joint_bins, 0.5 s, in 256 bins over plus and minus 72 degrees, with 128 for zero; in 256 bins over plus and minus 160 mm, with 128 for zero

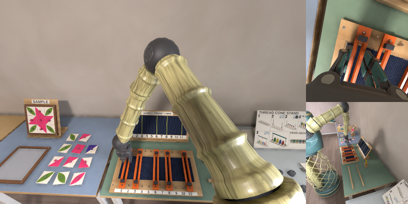R joints 116 -10 28 109 87 27 123, 624 71 42, 18 -4 -98, -21 -98 0, 35. Torso joints 808. Base. Camera 137 -15 833, 80 -14 -59, -17 -99 0

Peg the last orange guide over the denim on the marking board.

127 128 128 128 127 128 128 105 128 128 128 128
